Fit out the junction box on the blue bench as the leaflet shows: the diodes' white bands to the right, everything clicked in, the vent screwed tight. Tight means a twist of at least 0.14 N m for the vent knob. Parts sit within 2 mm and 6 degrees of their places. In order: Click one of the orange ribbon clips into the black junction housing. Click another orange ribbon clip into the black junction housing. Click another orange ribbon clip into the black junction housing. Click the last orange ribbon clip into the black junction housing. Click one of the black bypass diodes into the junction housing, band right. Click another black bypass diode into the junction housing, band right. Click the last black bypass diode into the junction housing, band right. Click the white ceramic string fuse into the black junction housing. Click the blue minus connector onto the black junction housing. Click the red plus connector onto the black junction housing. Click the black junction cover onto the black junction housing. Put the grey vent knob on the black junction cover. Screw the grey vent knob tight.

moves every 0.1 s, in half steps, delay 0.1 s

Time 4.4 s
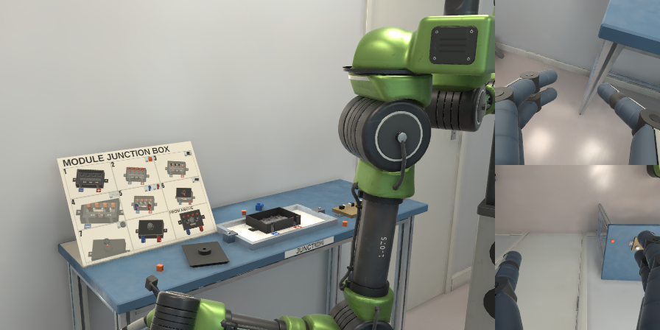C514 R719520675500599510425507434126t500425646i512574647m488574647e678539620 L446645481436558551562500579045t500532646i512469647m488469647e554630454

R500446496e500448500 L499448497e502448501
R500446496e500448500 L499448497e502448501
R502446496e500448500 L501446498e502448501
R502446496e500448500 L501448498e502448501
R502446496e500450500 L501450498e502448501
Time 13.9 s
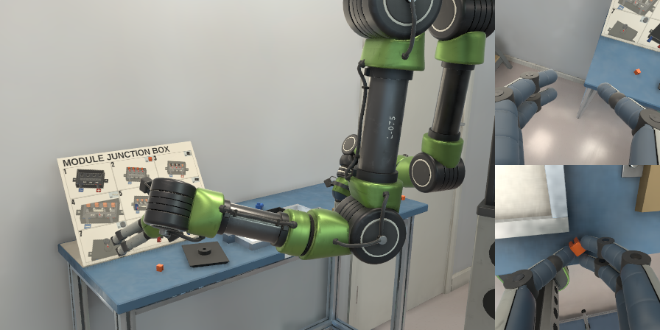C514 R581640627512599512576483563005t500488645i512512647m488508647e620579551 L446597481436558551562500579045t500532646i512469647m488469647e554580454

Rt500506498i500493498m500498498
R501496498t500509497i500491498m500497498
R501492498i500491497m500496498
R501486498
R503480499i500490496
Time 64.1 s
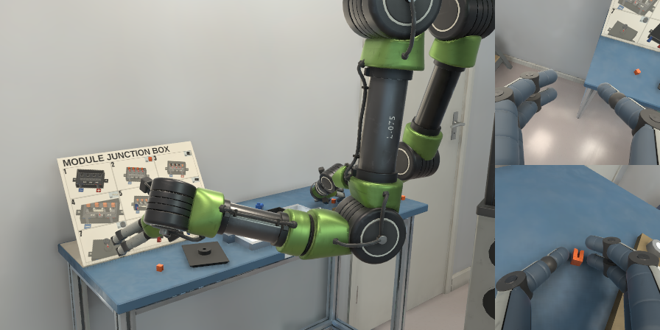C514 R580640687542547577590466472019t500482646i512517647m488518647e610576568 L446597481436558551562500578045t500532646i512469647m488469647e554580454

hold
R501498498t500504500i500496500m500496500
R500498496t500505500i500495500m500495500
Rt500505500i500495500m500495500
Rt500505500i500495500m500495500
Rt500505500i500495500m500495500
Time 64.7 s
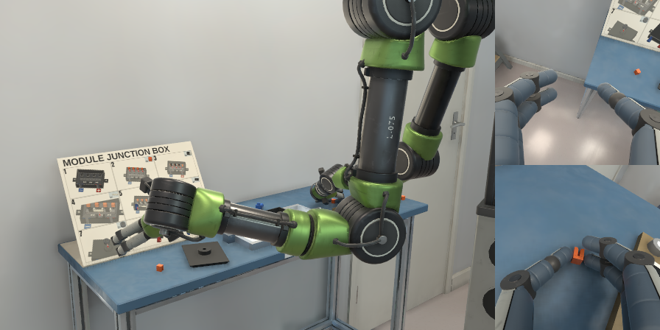C514 R580640686542547577590466472010t500486645i512513647m488514647e610576567 L446597481436558551562500579045t500532646i512469647m488469647e554580454

Rt500503500i500494500m500498500
Rt500499500i500494500m500500499
R502500501t500503499i500499499m500497499
Rt500506497i500498498m500494498
Rt500510496i500497497m500492497
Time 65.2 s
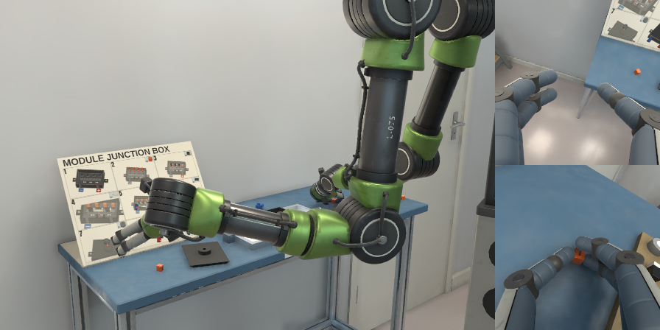C514 R580640686542547577590466472004t500488646i512506647m488513647e610576567 L446597481436558551562500579045t500532646i512469647m488469647e554580454

R501494498i500496498m500491497
R501490498
R501484498t500506498m500490497
R501480498m500489496
R502474496
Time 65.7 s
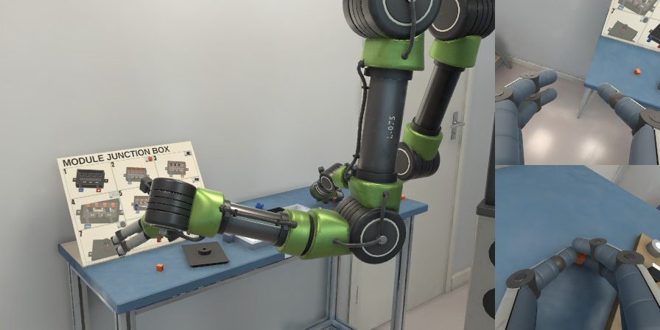C514 R580639686542547577590466472000t500492645i512503644m488513648e611576567 L446597481436558551562500579045t500532646i512469647m488469647e554580454

R501472498
R503480499
hold
R503496499
hold
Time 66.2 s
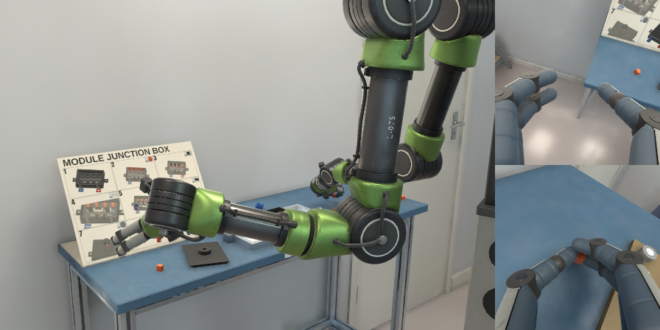C514 R580635686542547577590466472000t500491645i512503644m488513648e611576566 L446597481436558551562500579045t500532646i512469647m488469647e554580454

hold
R502490501494504503500
R502484501485508508500
R503480504474512513500
R503482504466514520500
R505486507462518525500
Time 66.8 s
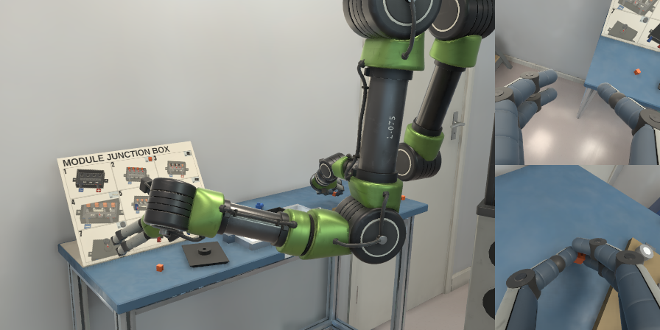C514 R580633686543554572590467471000t500491645i512503644m488513648e611576567 L446597481436558551562500579045t500532646i512469647m488469647e554580454

R506488510458518527500
R507492513460520528500
R509494512459518530500
R509498512460520531500
R510500510462518532500
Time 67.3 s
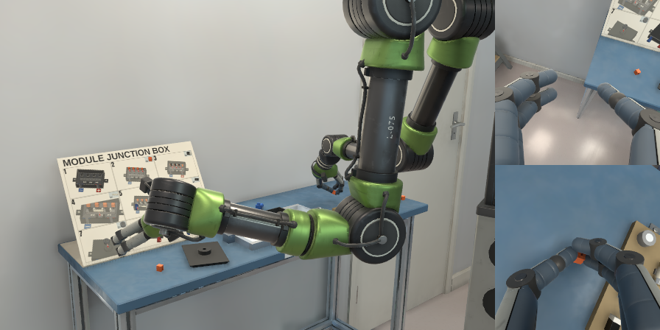C514 R581632688538580547591476467000t500492645i512503644m488513648e609572577 L446597481436558551562500578045t500532646i512469647m488469647e554580454

R507504508462520532500
R508506507463518535500
R506506506465520536500
R507506504467518536500
R505506503467518536500t500505498m500488495
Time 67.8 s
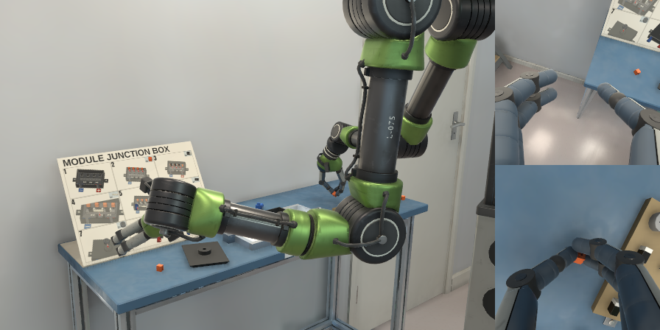C514 R582634690521596517591488459000t500492645i512503644m488513648e610566590 L446597481436558551562500578045t500532646i512469647m488469647e554580454

R505508503469518536500
R504506502473516533500
R504506500479514530500
R504504500483510523500
R504502497489508517500
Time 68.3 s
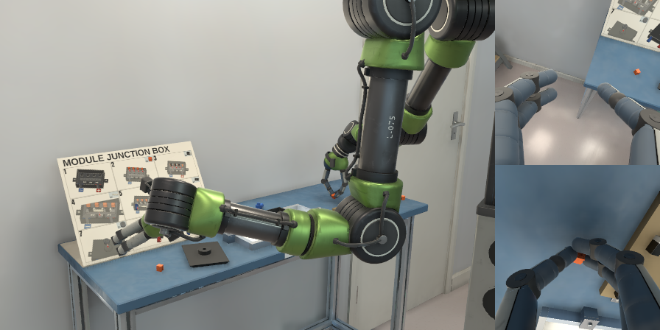C514 R582636690496600494586500449000t500491645i512503644m488512647e614559601 L446597481436558551562500578045t500532646i512469647m488469647e554580454

R503498499
R502498496497502505500
hold
R501498498
hold
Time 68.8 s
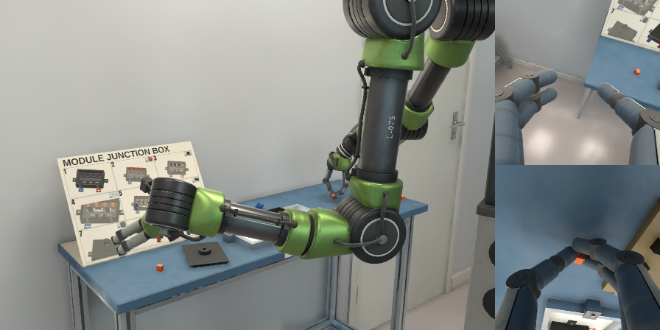C514 R583636690488599489584504446000t500491645i512503644m488512647e615557604 L446597481436558551562500578045t500532646i512469647m488469647e554580454

hold
R499502497
R499506497
R499510497
R501512498
R501512498
